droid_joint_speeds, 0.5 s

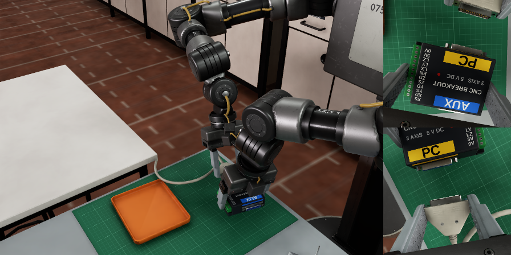R joints 72 41 -84 116 -70 -14 84, 462 -166 78, 9 33 -94, 97 -26 0, 54. L joints 85 -2 -101 77 -65 4 65, 501 -70 78, -7 -25 -97, -97 26 0, 94. Torso joints 709. Base. Camera 984 419 752, -47 -67 -57, -82 58 -1

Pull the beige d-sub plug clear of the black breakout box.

[0.19, 0.01, -0.05, 0.10, -0.04, 0.12, 0.15, 0.61, -0.15, -0.03, -0.09, -0.14, 0.11, -0.06, -0.12, 0.25, -0.002, 0.000, 0.000, 0.000]
